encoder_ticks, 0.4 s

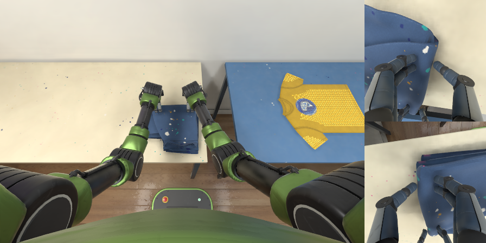R joints -20 22 67 -17 -54 -152, 629 -45 874, -4 0 -100, -100 3 4, 34, tips 0 -26 145, 12 25 147, -12 25 147. L joints -10 18 73 -12 -54 -160, 629 141 873, -4 0 -100, 99 10 -4, 34, tips 0 25 145, 12 -26 147, -12 -25 147. Torso joints 738. Base. Head 0 63. Camera 98 0 1724, 45 0 -89, 0 -100 0
1818,2293,2815,1858,1433,315,34,0,-26,145,12,25,147,-12,25,147,1933,2247,2880,1909,1430,227,34,0,25,145,12,-26,147,-12,-25,147,738,0,0,2048,2049,2765

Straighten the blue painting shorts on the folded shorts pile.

1817,2280,2879,1868,1382,298,11,0,-17,145,12,17,147,-12,17,147,1931,2238,2939,1914,1381,217,13,0,16,145,12,-16,147,-12,-15,147,738,0,0,2048,2049,2765
